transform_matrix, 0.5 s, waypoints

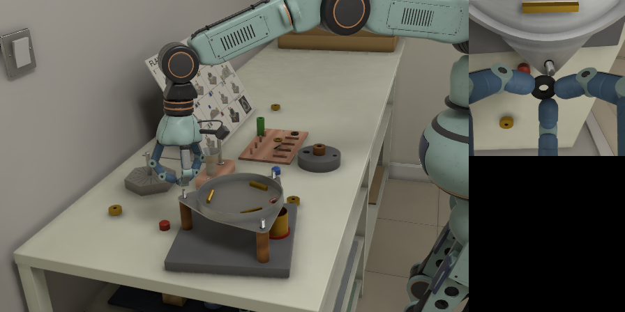R 566 451 130, 2 13 -99, 34 93 13, 18, tips 0 -20 133, 13 9 132, -12 8 131. Base. Camera 88 1356 647, 33 -85 -41, -94 -34 -5
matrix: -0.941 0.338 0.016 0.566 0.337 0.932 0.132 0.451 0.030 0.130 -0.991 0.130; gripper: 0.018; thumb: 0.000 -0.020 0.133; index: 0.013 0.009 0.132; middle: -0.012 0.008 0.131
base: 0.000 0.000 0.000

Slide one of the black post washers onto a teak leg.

matrix: -0.942 0.334 -0.029 0.559 0.331 0.939 0.091 0.458 0.058 0.076 -0.995 0.117; gripper: 0.003; thumb: 0.000 -0.019 0.133; index: 0.010 0.007 0.130; middle: -0.009 0.007 0.130
